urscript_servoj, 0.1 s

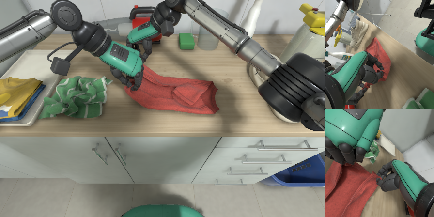R joints 80 9 -62 58 90 -69 -44, 587 80 960, 2 9 -100, 11 99 9, 1, tips 16 45 121, 21 61 125, 4 60 124, -12 57 122, -28 58 109. L joints 75 50 -64 108 95 -71 -51, 468 94 961, 22 4 -97, 15 99 7, 0, tips 13 -40 122, 21 -53 124, 6 -45 62, -10 -43 56, -22 -42 51. Torso joints 248. Base. Head 0 46. Camera 131 0 1292, 60 0 -80, 0 -100 0
servoj([1.3914, 0.1566, -1.0746, 1.0186, 1.5631, -1.2090, -0.7656]) # right
rq_move(253) # right
set_thumb([0.016, 0.045, 0.121]) # right
set_index([0.021, 0.061, 0.125]) # right
set_middle([0.004, 0.060, 0.124]) # right
set_ring([-0.012, 0.057, 0.122]) # right
set_little([-0.028, 0.058, 0.109]) # right
servoj([1.3051, 0.8799, -1.1256, 1.8926, 1.6636, -1.2413, -0.8857]) # left
rq_move(255) # left
set_thumb([0.013, -0.040, 0.122]) # left
set_index([0.021, -0.053, 0.124]) # left
set_middle([0.006, -0.045, 0.062]) # left
set_ring([-0.010, -0.043, 0.056]) # left
set_little([-0.022, -0.042, 0.051]) # left
set_torso([0.248])
set_base([0.000, 0.000, 0.0000])
set_head([0.0012, 0.8013])

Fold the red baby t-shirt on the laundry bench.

servoj([1.3861, 0.1970, -1.0583, 1.0677, 1.5706, -1.2191, -0.7473]) # right
rq_move(255) # right
set_thumb([0.017, 0.056, 0.116]) # right
set_index([0.021, 0.051, 0.121]) # right
set_middle([0.004, 0.056, 0.123]) # right
set_little([-0.028, 0.059, 0.109]) # right
servoj([1.3343, 0.8502, -1.1305, 1.9002, 1.6396, -1.2628, -0.8208]) # left
set_thumb([0.017, -0.057, 0.116]) # left
set_index([0.020, -0.036, 0.116]) # left
set_middle([0.006, -0.044, 0.063]) # left
set_base([0.000, 0.000, 0.0002])
